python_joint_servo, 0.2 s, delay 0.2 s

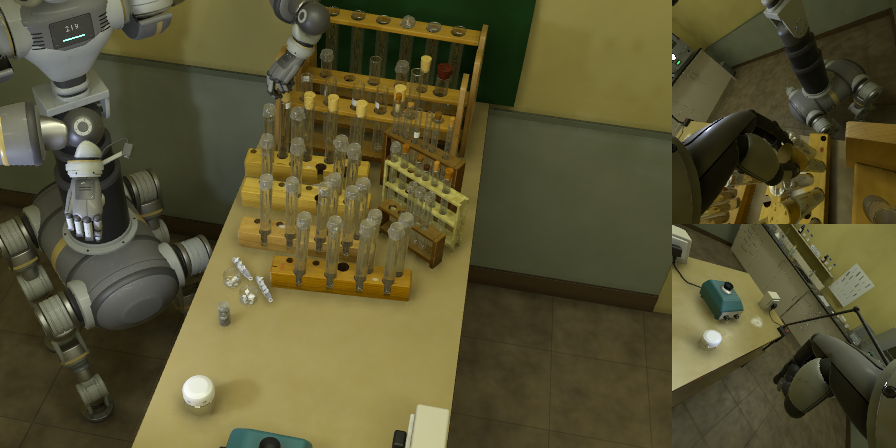R joints 101 41 -95 114 -128 95 -82, 570 -150 331, 4 -7 -100, 90 -43 7, 0, tips 18 37 67, 15 39 104, 5 36 63, -9 34 55, -19 32 51. L joints 118 115 -116 119 107 -91 -82, 262 439 248, -8 16 -98, 0 99 16, 19, tips 13 -23 104, 20 -55 105, 5 -54 105, -8 -36 47, -18 -35 43. Torso joints 281. Camera 1750 -446 1501, -58 41 -70, 55 83 3
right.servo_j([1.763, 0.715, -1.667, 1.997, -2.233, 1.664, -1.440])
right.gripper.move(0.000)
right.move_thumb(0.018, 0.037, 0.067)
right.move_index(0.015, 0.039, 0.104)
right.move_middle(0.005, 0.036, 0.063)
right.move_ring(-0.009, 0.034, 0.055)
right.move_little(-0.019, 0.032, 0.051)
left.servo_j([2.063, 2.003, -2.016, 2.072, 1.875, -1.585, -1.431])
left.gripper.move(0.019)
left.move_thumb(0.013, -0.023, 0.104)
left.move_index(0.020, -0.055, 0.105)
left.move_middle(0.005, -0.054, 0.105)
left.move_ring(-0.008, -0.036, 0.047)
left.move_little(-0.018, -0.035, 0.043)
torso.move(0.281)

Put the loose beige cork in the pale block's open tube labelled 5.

right.servo_j([1.764, 0.715, -1.666, 1.997, -2.232, 1.664, -1.440])
right.move_index(0.014, 0.040, 0.105)
right.move_middle(0.005, 0.036, 0.062)
right.move_ring(-0.008, 0.033, 0.056)
right.move_little(-0.019, 0.033, 0.051)
left.servo_j([2.060, 2.003, -2.020, 2.076, 1.872, -1.577, -1.430])
left.gripper.move(0.005)
left.move_thumb(0.014, -0.037, 0.101)
left.move_index(0.019, -0.048, 0.103)
left.move_middle(0.005, -0.047, 0.103)
left.move_ring(-0.009, -0.036, 0.046)
